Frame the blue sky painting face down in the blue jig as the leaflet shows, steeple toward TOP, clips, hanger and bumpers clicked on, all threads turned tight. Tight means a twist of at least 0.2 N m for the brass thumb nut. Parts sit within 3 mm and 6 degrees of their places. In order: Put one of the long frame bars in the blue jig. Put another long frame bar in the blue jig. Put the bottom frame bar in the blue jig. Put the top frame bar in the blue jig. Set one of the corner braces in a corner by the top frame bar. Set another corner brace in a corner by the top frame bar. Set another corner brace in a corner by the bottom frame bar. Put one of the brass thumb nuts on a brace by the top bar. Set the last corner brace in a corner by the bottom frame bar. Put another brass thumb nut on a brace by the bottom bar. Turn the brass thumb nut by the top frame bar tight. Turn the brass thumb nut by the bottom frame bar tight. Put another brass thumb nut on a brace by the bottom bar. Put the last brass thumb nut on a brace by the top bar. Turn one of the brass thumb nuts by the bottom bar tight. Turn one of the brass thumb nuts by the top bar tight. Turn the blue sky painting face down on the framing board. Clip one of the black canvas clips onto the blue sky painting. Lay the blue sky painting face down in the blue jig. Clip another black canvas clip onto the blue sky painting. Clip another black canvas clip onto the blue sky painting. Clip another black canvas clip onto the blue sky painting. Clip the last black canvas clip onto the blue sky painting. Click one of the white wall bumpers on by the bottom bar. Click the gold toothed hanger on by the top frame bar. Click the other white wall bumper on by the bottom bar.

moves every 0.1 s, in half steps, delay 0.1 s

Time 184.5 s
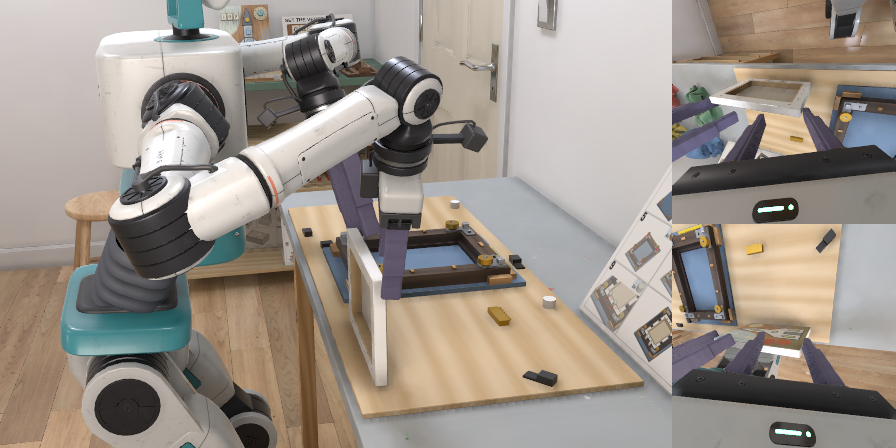C520 R517609492494594533498533406071e458571437 L510609526528591471476536590070e500551621

R530504509 L533504504
R544506512 L547504506
R551510513 L552508506
R551514513 L555512506
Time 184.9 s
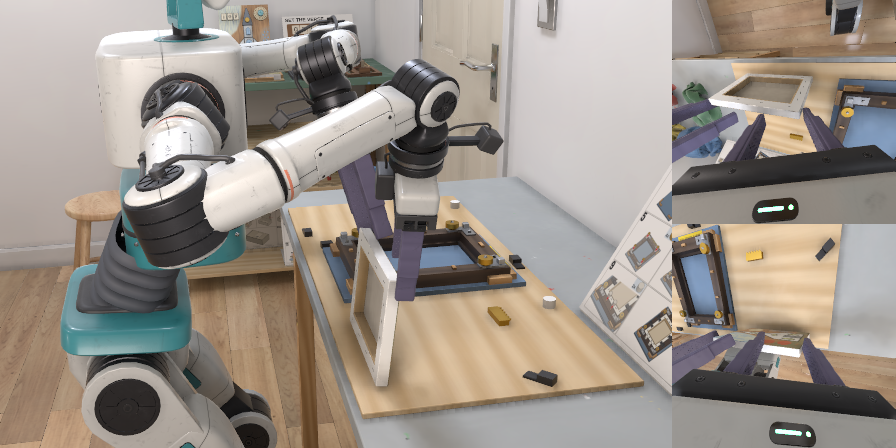C520 R523610493494594533498533406071e463568437 L516609527528591470476536590070e501552622

R551518513 L554518508
R551524513 L552522506
R550528512 L550526506
R545532511 L545532505
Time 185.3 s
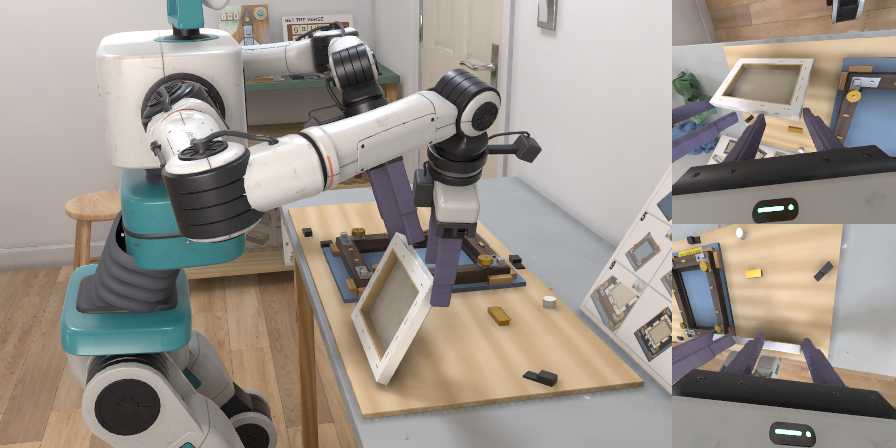C520 R534614495494594533498533406071e472562439 L527613529528591471476536590070e501555624

R543534511 L543534505
R540538511 L538538504
R536542509 L537542502
R531546508 L533546501
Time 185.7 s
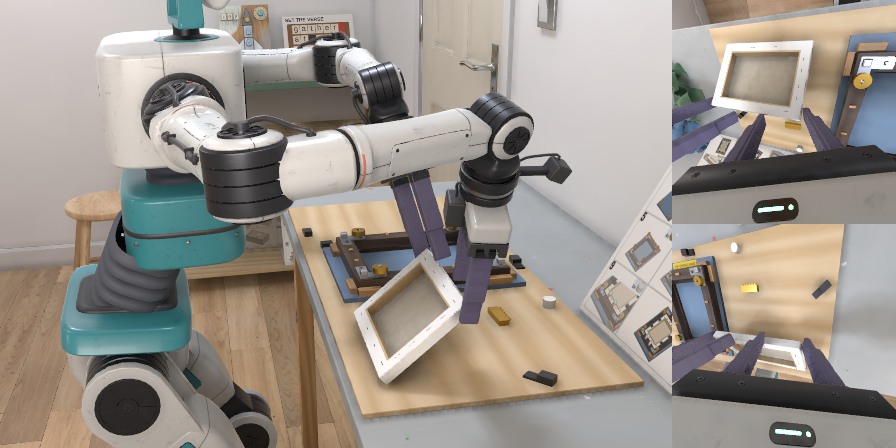C520 R543621496494594533498533406071e480559442 L537621531528591470476536590070e502560624

R528548508 L527548501
R521546507e520494511 L520546500
R516542507 L514542500
R511538505 L510538498
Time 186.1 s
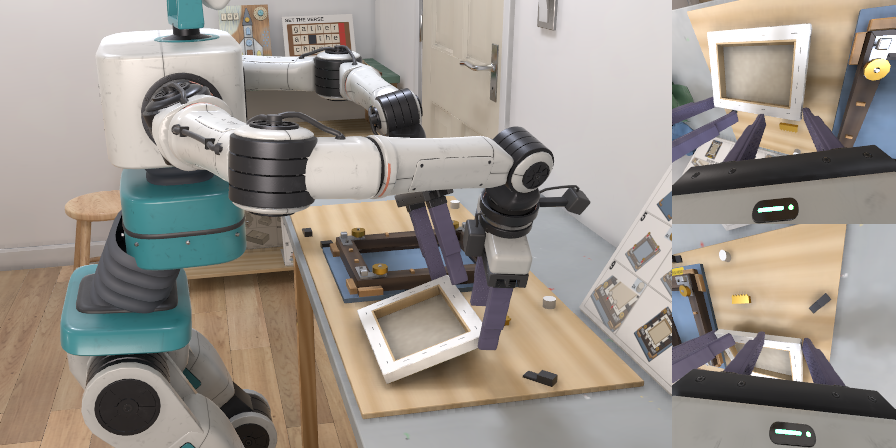C520 R549632497493594533498533406071e485559444 L543631532528591470476536590070e502565623

R507538504 L508536497
R506530503 L506530497
R504520504 L503520497
R501510504 L503510497
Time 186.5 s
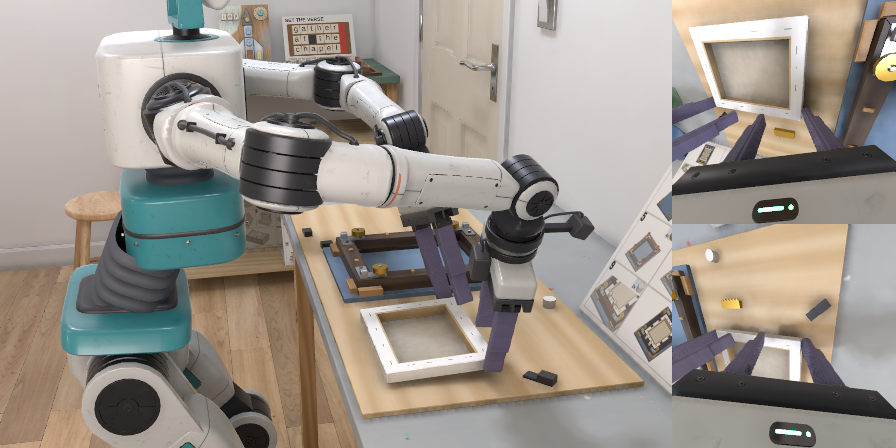C520 R551639497494594533498533406071e488559446 L544639532528591470476536590070e501569623

hold
hold
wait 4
L500500500
L499500504
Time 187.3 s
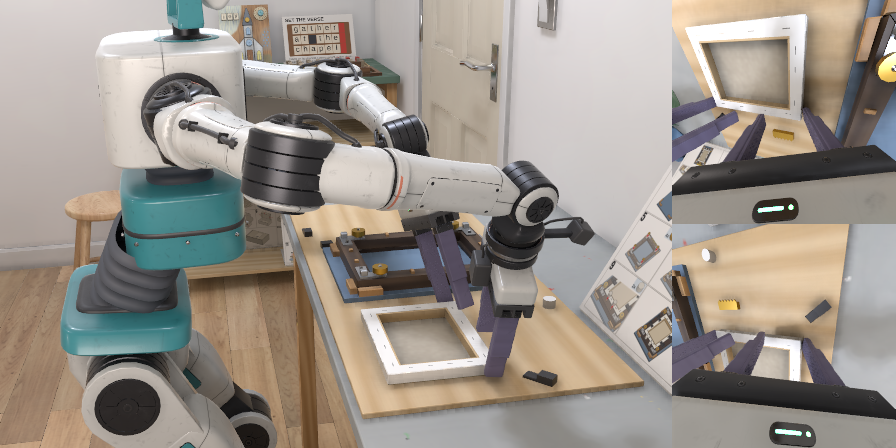C520 R551641498494594533498533406071e489559446 L545640532528591471476536590070e501570623

L499500507
L499498507
L499482504
L499462501500500500460
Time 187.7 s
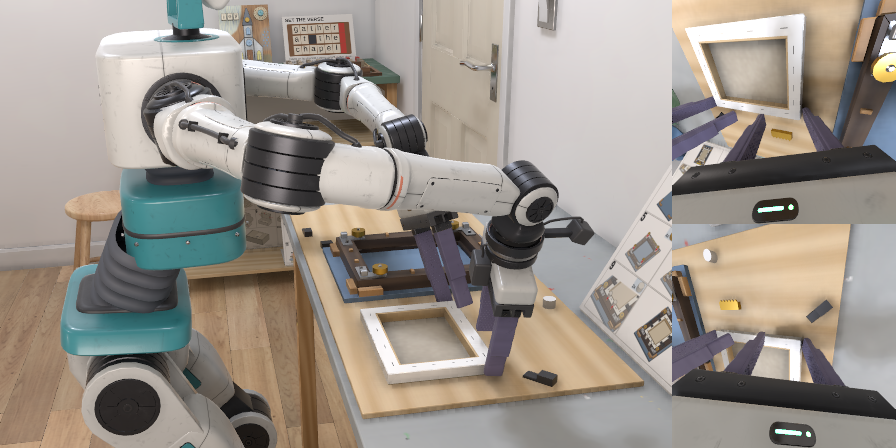C520 R551641498494594533498533406070e489559446 L544640533528591470476537590070e501570624

L496442507500500500460
L492432517500494500460
L478450543503460506500
L466476567506424511500e500472514
